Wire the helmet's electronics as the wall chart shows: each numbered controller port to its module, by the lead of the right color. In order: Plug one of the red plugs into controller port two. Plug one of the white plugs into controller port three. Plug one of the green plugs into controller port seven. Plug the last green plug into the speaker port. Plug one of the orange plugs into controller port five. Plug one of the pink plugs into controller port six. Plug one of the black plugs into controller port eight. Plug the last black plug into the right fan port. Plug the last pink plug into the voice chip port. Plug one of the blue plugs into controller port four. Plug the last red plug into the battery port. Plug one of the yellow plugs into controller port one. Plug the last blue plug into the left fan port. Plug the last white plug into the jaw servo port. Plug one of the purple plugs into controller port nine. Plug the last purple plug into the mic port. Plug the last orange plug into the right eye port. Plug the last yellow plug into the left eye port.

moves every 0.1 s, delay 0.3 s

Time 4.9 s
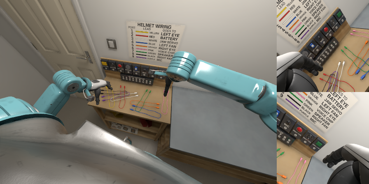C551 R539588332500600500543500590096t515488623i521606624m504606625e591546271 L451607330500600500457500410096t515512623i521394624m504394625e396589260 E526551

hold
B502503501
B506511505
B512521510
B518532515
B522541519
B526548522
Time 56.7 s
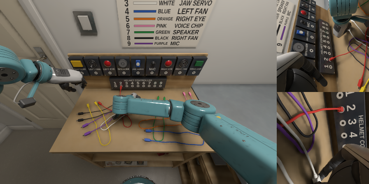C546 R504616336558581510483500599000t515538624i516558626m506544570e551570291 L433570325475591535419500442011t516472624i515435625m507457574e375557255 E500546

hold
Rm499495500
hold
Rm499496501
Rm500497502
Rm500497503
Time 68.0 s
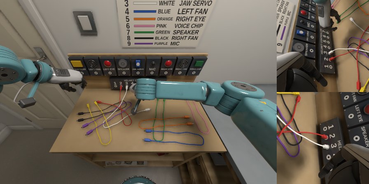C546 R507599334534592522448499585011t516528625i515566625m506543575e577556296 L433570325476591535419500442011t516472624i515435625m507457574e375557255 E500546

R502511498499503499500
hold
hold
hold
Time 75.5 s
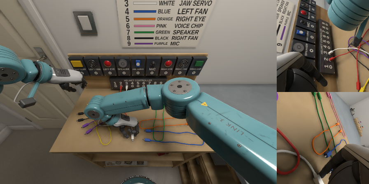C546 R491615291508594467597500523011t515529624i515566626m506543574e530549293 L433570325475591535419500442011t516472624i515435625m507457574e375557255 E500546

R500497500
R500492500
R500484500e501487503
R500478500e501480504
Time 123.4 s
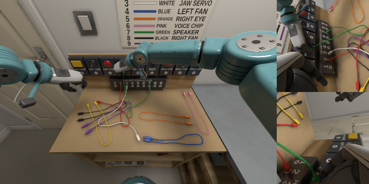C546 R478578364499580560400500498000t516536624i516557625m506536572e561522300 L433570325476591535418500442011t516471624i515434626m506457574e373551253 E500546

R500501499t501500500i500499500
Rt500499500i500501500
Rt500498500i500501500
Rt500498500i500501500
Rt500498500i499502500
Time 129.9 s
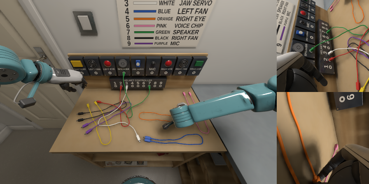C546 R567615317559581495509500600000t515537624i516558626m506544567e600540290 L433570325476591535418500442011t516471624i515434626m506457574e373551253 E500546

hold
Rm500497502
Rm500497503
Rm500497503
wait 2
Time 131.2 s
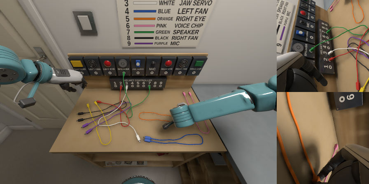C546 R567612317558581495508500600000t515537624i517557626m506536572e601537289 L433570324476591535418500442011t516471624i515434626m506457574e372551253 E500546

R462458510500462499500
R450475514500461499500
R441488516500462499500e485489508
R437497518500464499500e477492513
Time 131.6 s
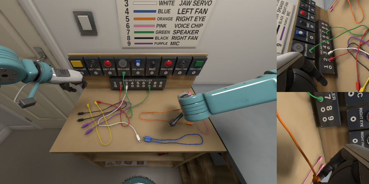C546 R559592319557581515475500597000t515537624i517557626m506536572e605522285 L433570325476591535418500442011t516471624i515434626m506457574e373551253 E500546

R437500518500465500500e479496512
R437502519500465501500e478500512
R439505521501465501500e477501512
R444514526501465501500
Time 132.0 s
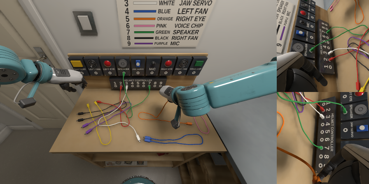C546 R530587328540579546424501564000t514537624i517557626m506536572e597519290 L433571325476591535418500442011t516471624i515434626m506457574e373551253 E500546

R451522531500466501500
R466532535500473501500
R481535538500481501500
R492528531500490501500
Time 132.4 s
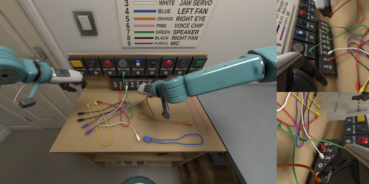C546 R507590337516579559403501525000t514537624i517557626m506536572e587520295 L433570325476591535418500442011t516471624i515434626m506457574e373551253 E500546

R497517521
R500509510
hold
hold
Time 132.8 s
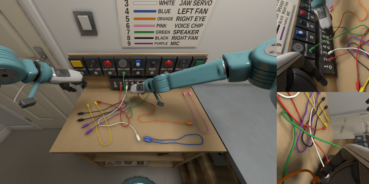C546 R499601351501579561400500502000t513537624i517557626m506536572e579526298 L433570325476591535418500442011t516471624i515434626m506457574e373551253 E500546

hold
R500503509499504500500
R500506517499507500500
R500505518499505500500
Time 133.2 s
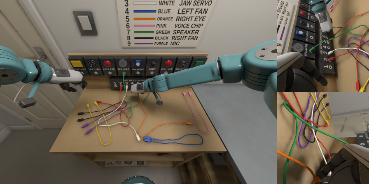C546 R499603352501579561400500502000t513537624i517557626m506536572e578527298 L433570325476591535418500442011t516471624i515434626m506457574e373551253 E500546

R500502516
R500499513500501500500
R500499510
R501499508
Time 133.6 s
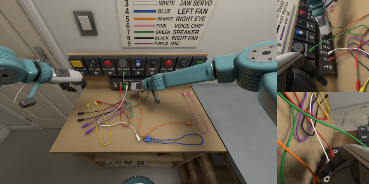C546 R499605358505580560400500508000t514537624i517557626m506536572e573527299 L433570325476591535418500442011t516471624i515434626m506457574e373551253 E500546

R501500507
R501500505
hold
hold
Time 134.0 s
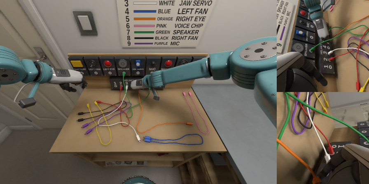C546 R499605362505580560400500509000t514537624i517557626m506536572e570526300 L433570325476591535418500442011t516471624i515434626m506457574e373551253 E500546

R503501504500497500500
R504501506501494500500
R503500507501495500500
hold
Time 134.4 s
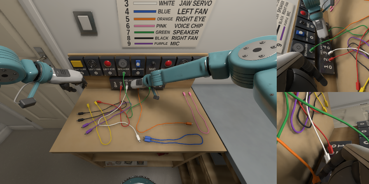C546 R499605363505580560400500508000t514537624i517557626m506536572e570525300 L433570325476591535418500442011t516471624i515434626m506457574e373551253 E500546

hold
hold
hold
R503500506501498499500
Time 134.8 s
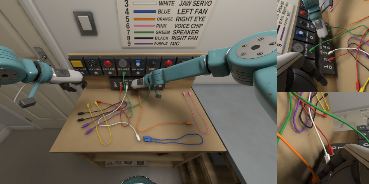C546 R499605364501580560400499502000t515537624i517557626m506536572e568523300 L433570325476591535418500442011t516471624i515434626m506457574e373551253 E500546

R504501508501495499500
R505501510500494500500
R505500510
R504499510
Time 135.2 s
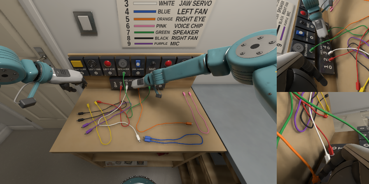C546 R499605364499580560400500498000t515537624i517557626m506536572e567522300 L433570325476591535418500442011t516471624i515434626m506457574e373551254 E500546

R503499510
R502500509
R500501507502504499500
R500502507502508499500
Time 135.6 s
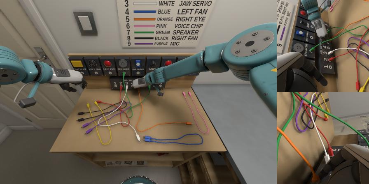C546 R499604365496581559400499494000t517537624i517557626m506536572e564520300 L433570325476591535418500442011t516471624i515434626m506457574e373551254 E500546

R502503506
R504504506500502500500
R505504506500497500500
R505503505501495500500
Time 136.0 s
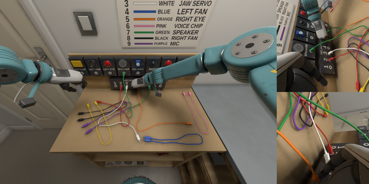C546 R499605365500580560400500501000t517537624i517557626m506536572e565522300 L433570325476591535418500442011t516471624i515434626m506457574e372551254 E500546

R502502502501501499500
R499501498500508499500
R499501498500508499500
hold
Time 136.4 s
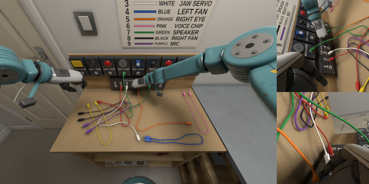C546 R499605365498580560400499498000t517537624i517557626m506536572e566522300 L433570325476591535418500442011t516471624i515434626m506457574e373551253 E500546

hold
hold
Rt503520492i503478491
Rt501507498i501492498
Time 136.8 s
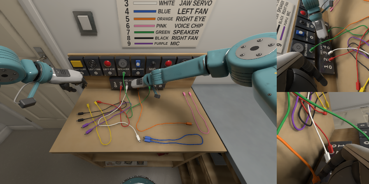C546 R499605364503580560400500505000t515537624i517558626m506536572e568524300 L433570325476591535418500442011t516471624i515434626m506457574e373551253 E500546

Rt500499500i500501500
Rt500499500
Rt500498500i500501500
Rt500498500i500501500
Rt500494500i499505499m500501501
Rt501494500i499506499m500504501
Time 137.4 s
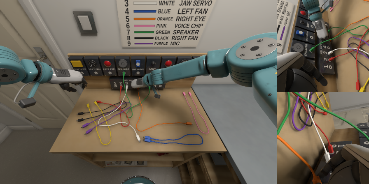C546 R499605364503580560400500505000t514535624i517560626m506536572e568524300 L433570325476591535418500442011t516471624i515434626m506457574e373551253 E500546

Rm501504500
Ri499502500m500505502
Rm500503502
Rm500503502
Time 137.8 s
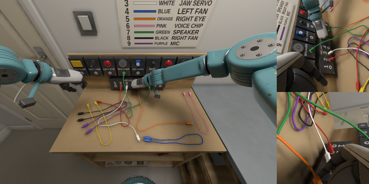C546 R499605364503580560400500505008t515529624i516566625m506539572e568524300 L433570325476591535418500442011t516471624i515434626m506457574e373551253 E500546

R500498498
R500490493i500499500e511497498
R501481485e518492496
R506473469e530486492
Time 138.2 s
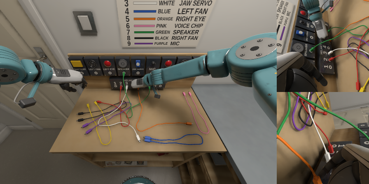C546 R499604363503580560400500505011t515528624i515566625m506543574e569524300 L433570325476591535418500442011t516471624i515434626m506457574e373551253 E500546

R512468455
R523470449
R534476450
R549486463499500500500
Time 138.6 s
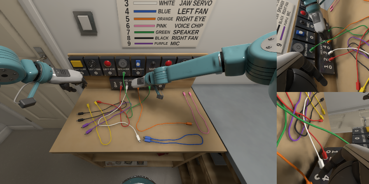C546 R503592349503580561400500505011t515528624i515566625m506543574e581519296 L433570324476591535418500442011t516471624i515434626m506457574e373551253 E500546

R561493480
R567498492498499500500
R566500497e541491459
R554501500e528494468
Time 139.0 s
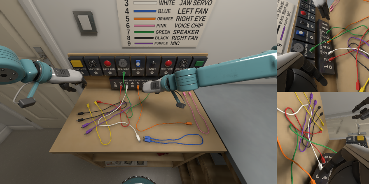C546 R521586336503580561400500505011t515528624i515566625m506543574e604515284 L433570325476591535418500442011t516471624i515434626m506457574e372551253 E500546

R542502501e515489477
R536501502e511491481
R535500502e517505479
R540502505e527530474
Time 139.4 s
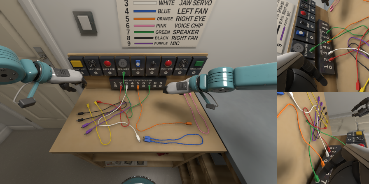C546 R544586336502580560400500503011t515528624i515566625m506543574e617511270 L433570325476591535418500442011t516471624i515434626m506457574e372551253 E500546

R546505507e530546471
R548509516e520543479 Le500500500
R544517531
R535526544
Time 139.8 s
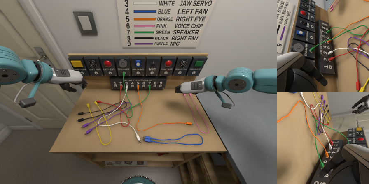C546 R561587338502580559400500504011t515528624i515566625m506543574e627522259 L433570325476591535418500442011t516471624i515434626m506457574e372551253 E500546

R524530548500500500500
R515529541
R507524523
R502517509
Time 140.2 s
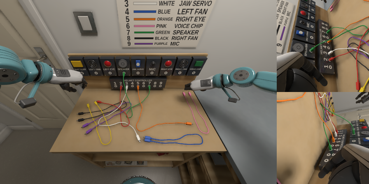C546 R578599356502581559400499504011t515528624i515566625m506543574e625534265 L433571325476591535418500442011t516471624i515434626m506457574e373551253 E500546

R500508502
hold
hold
R500500500
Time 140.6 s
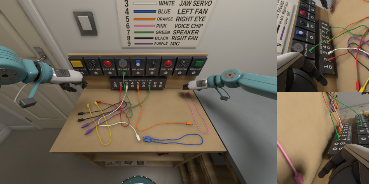C546 R579605360502581559400500504011t515528624i515566625m506543574e622540270 L433570325476591535418500442011t516471624i515434626m506457574e373551253 E500546

R500505500500499500500
R499516499500496500500
R499523499500494499500e495513505
R499522499e495511505
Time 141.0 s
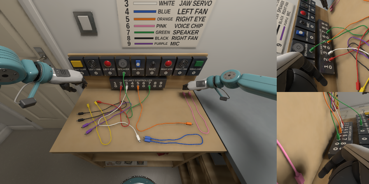C546 R579606360501581559400500503011t515528624i515566625m506543574e622540270 L433570325476591535418500442011t516471624i515434626m506457574e373551253 E500546

R499516500e497510502
R500511500e498510500
R500508500
hold
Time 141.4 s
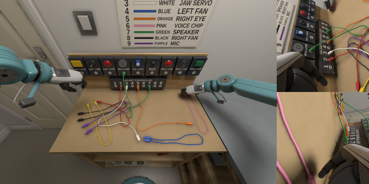C546 R578614360499581559400501498011t515528624i515566625m506543574e620545272 L433570325476591535418500442011t516471624i515434626m506457574e373551253 E500546

hold
hold
hold
Rt500504500i500496500
Ri500495500
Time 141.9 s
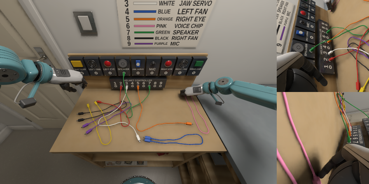C546 R578616360499581559400501498011t515528624i515565625m506543574e619547272 L433570325476591535418500442011t516471624i515434626m506457574e373551253 E500546

R501501500t500504500i500495500
Rt500504500i501494500
Ri501494499
R501502500500500500500t500503500i501493499
Rt500504500i501493499
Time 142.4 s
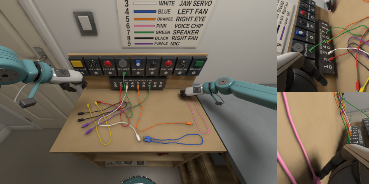C546 R578616360499581559400500498004t515533624i515562626m506543574e619547272 L433570325476591535418500442011t516471624i515434626m506457574e373551253 E500546

Rt500506498i501491497m500500499
Rt501517494i503482493m500500497
Rt503526488i505473486
Rt503526488m500500497
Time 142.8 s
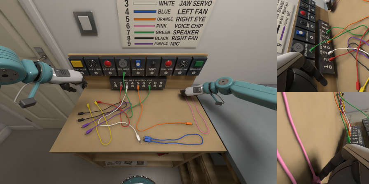C546 R578616360499580559400500498000t515535624i516558626m506543574e619547272 L433570325476591535418500442011t516471624i515434626m506457574e373551253 E500546

Rt503526489i505472487m500500497
Rm500500497
Rm500500497
Rm500500497
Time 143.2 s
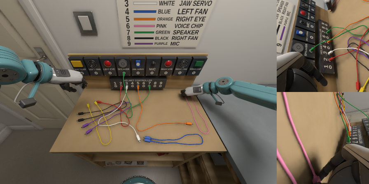C546 R578616360499580560400500498000t515537623i517557625m506543570e620547272 L433570325476591535418500442011t516471624i515434626m506457574e373551253 E500546

Rm499495500
hold
hold
Rm500497503
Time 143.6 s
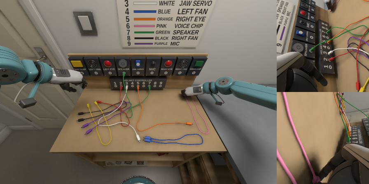C546 R578616360499580560400500498000t515537624i517557626m506542567e620547272 L433570325476591535418500442011t516471624i515434626m506457574e373551253 E500546

hold
Rm500498503
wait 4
R500492500
R500479498
R497462489
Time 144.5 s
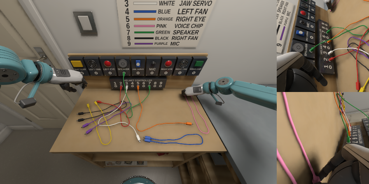C546 R578616360499580560400500498000t515537624i517557626m506536572e620547272 L433570325476591535418500442011t516471624i515434626m506457574e373551253 E500546

R493453477
R488454464500501500500e520470470
R481462456e519475466
R468471459500501501500e511481477
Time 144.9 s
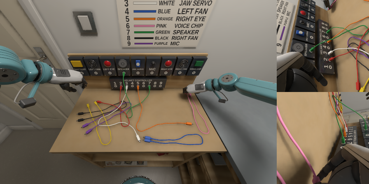C546 R577604356499580559400501498000t515537624i517557626m506536572e624539266 L433570325476591535418500442011t516471624i515434626m506457574e373551253 E500546

R456478467500501500500
R445487480500501500500
R438495492500501500500
R435499498500501501500
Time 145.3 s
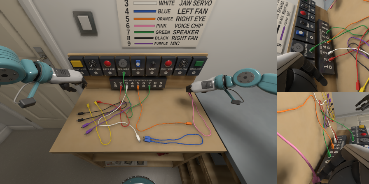C546 R567589340501580560400501500000t515537624i517557626m506536572e629530257 L433570325476591535418500442011t516471624i515434626m506457574e372551253 E500546

R435500499
R436501500501501501500
R438504504501502500500
R443514512
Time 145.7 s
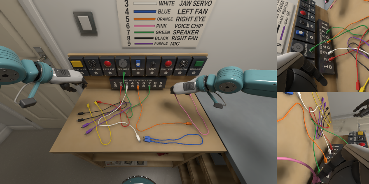C546 R541587336501580560400501501000t514537624i517557626m506536572e619525272 L433571325476591535418500442011t516471624i515434626m506457574e373551253 E500546

R451524522501502501500e455521535
R466531530
R481532534
R493525529
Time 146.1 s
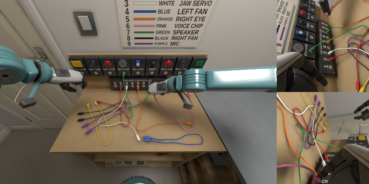C546 R515591339503579561400501503000t514537624i517557626m506536572e601532289 L433570325475591535418500442011t516471624i515434626m506457574e373551253 E500546

R500515521
R502507511
hold
hold
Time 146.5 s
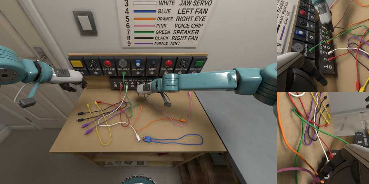C546 R507602352503579561400500504000t514537624i517557626m506536572e591537294 L433570325476591535418500442011t516471624i515434626m506457574e373551253 E500546

hold
hold
hold
hold
hold
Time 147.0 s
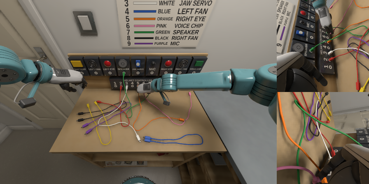C546 R508603353503579561400500504000t513537624i517557626m506536572e591538295 L433570325476591535418500442011t516471624i515434626m506457574e373551253 E500546

R501504509501506500500
R501506517503510500500
R500505518502507500500
R500501515
R500500512
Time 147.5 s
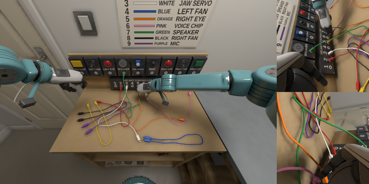C546 R508605356507578562401500511000t513537624i517557626m506536572e589542295 L433570325476591535418500442011t516471624i515434626m506457574e373551253 E500546

R500500509501500500500
R501500508
R501500507
hold
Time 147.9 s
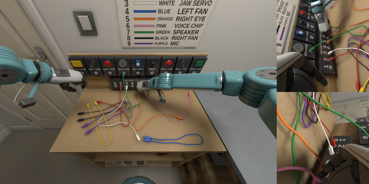C546 R508605362509577563401500514000t513537624i517557626m506536572e587542296 L433570325476591535418500442011t516471624i515434626m506457574e373551253 E500546

R502500504
hold
hold
hold
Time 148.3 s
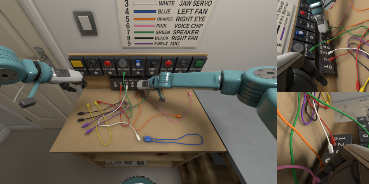C546 R508605363508577563401500513000t514537624i517557626m506536572e586541297 L433570325476591535418500442011t516471624i515434626m506457574e373551253 E500546

hold
hold
hold
hold
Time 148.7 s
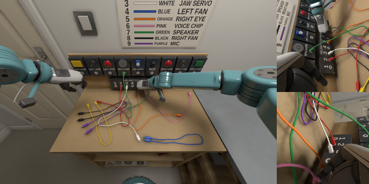C546 R508605363508577563401500513000t514537624i517557626m506536572e586541297 L433570325476591535418500442011t516471624i515434626m506457574e373551253 E500546

hold
R502500505500496500500
R503500507500492500500
R503499507501494500500
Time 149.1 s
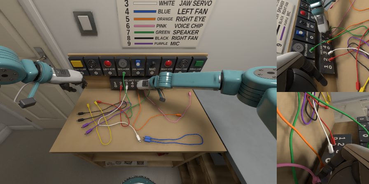C546 R508605363508577563401500513000t514537624i517557626m506536572e586541297 L433570325476591535418500442011t516471624i515434626m506457574e373551253 E500546

R503499506
hold
R502500505500500499500
hold
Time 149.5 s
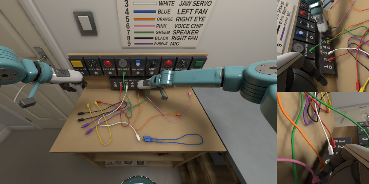C546 R508605364503577563400499505000t515536624i517557626m506536572e585537297 L433570325476591535418500442011t516471624i515434626m506457574e373551254 E500546

R502500505
hold
R502500506501500500500
R502501505501498500500
